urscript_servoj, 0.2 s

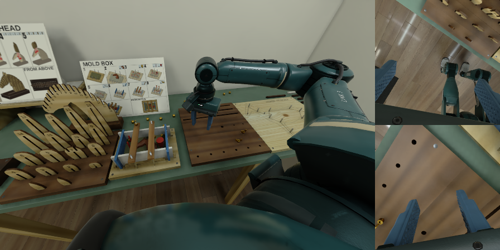R joints 97 67 -93 120 94 -92 -69, 385 -283 101, 0 -1 -100, 85 53 0, 52. L joints -25 135 36 90 130 -92 25, 438 325 298, 0 0 -100, 0 -100 0, 110. Torso joints 376. Base. Head -31 43. Camera 100 -43 439, 62 -38 -68, -52 -85 0
servoj([1.6972, 1.1722, -1.6218, 2.0940, 1.6371, -1.6113, -1.2097]) # right
rq_move(133) # right
servoj([-0.4340, 2.3604, 0.6356, 1.5776, 2.2726, -1.6069, 0.4417]) # left
rq_move(0) # left
set_torso([0.376])
set_base([0.000, 0.000, 0.0000])
set_head([-0.5495, 0.7503])

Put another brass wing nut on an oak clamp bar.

servoj([1.6808, 1.3828, -1.6091, 2.1731, 1.6225, -1.6330, -1.5413]) # right
set_base([0.000, 0.000, 0.0001])
set_head([-0.5477, 0.7499])
